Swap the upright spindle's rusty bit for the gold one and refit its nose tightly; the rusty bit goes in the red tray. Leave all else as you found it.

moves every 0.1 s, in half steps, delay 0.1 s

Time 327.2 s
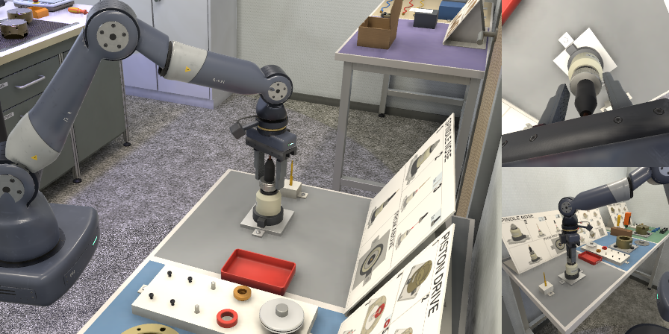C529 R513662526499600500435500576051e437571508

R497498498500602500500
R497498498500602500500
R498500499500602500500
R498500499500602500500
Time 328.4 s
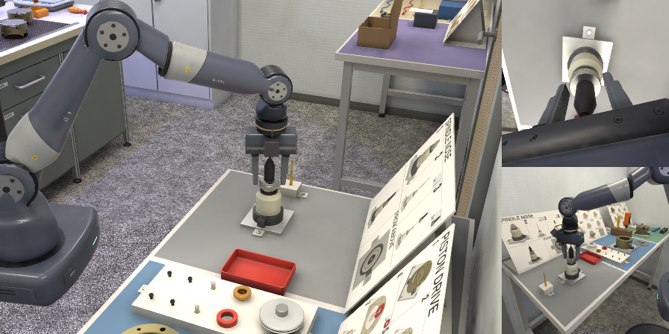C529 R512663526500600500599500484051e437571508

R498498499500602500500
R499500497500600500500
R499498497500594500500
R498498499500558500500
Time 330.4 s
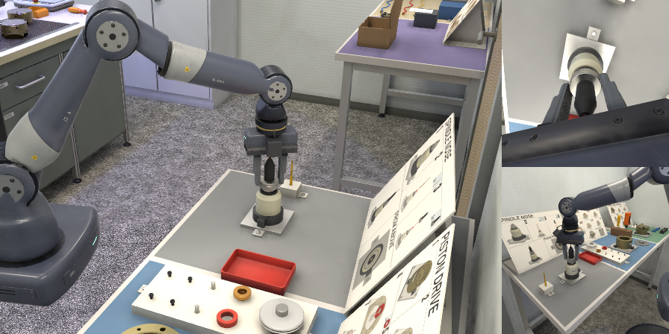C529 R512662526499600499596501529042e437571508

R499498497500392500500
R499498497500390500500
R499498497500390500500
R499498497500392500500
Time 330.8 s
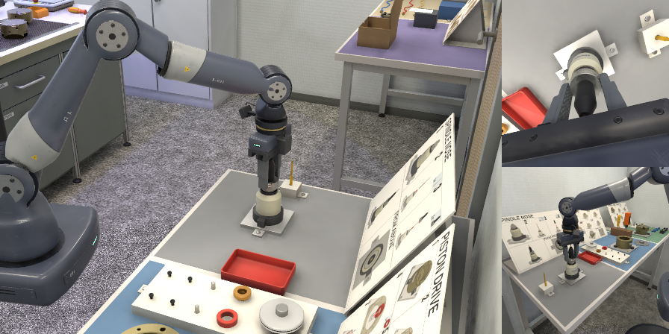C529 R512662526500600499542501591042e437571508

R499498497500392500500
R499498497500392500500
R499498497500392500500
R499498497500388500500
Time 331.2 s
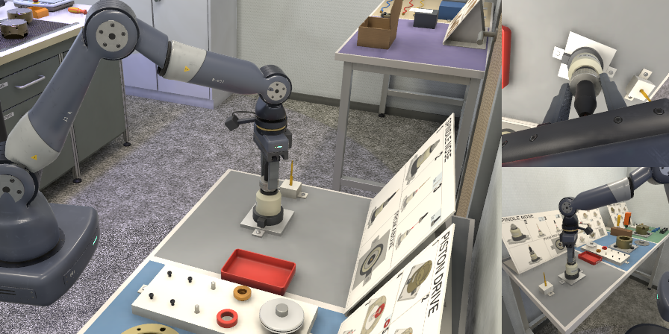C529 R512662526500600499462500593042e437571508

R498498499500388500500
R498496499499392502500
R498496499499392502500
R498496499502390501500
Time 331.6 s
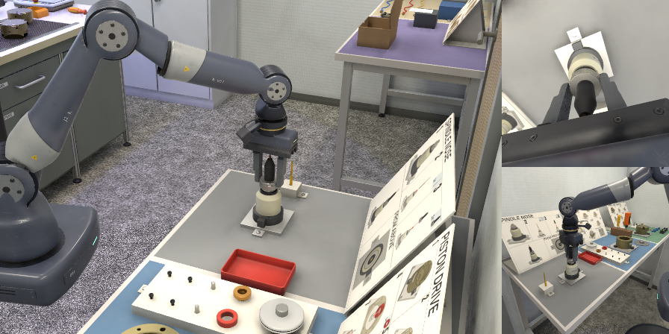C529 R512662526500600499403500523043e437571508

R498496499502390501500
R498496499500392500500
R498496499500392500500
R498496499500392500500
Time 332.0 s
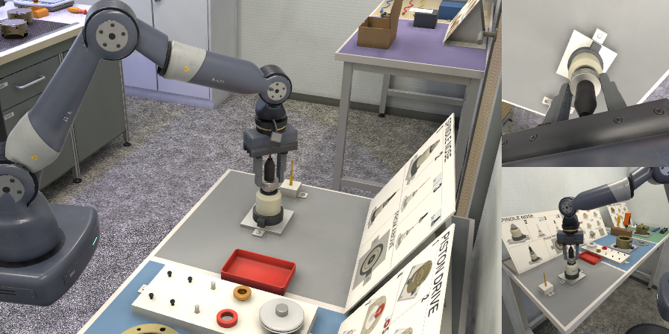C529 R512662526500600499412500452042e437571508

R498496499500396500500
R498496499500436500500
hold
hold
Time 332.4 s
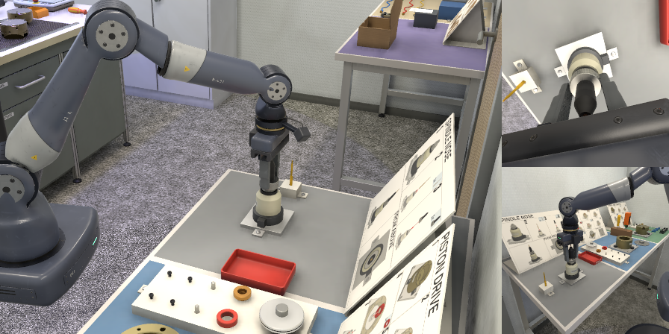C529 R512662526500600500463500407042e437571508

hold
R498496499500500500510
R498496499500500500509
hold
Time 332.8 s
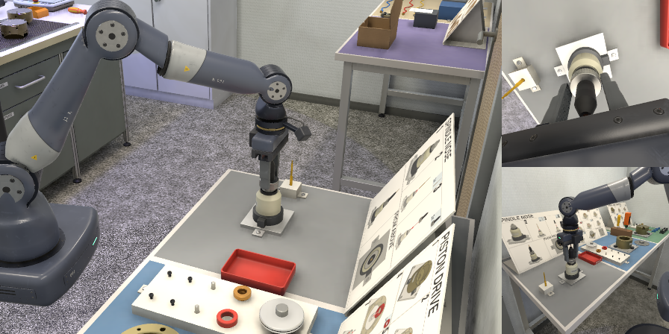C529 R513662526500600500464500407049e437571508

hold
R497500498499524502500
R497500498500568500500
R498500499500600500500
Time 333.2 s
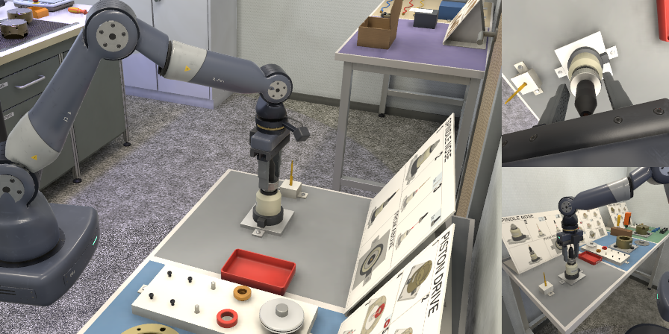C529 R513662526499600499450499413051e437571508

R499498497500608500500
R499498497500610500500
R497498498500610500500
R497500498500610500500
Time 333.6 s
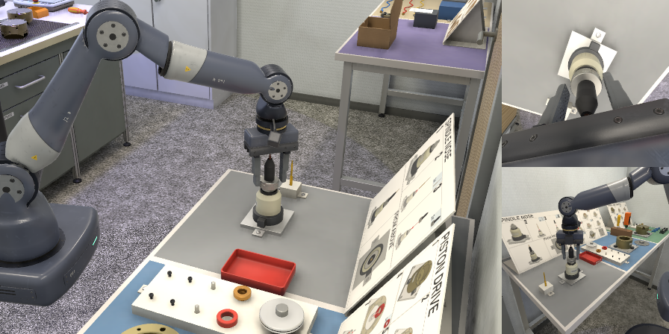C529 R513662526499600499401499488051e437571508

R498500499500610500500
R498498499500608500500
R498498499500610500500
R498500499500608500500
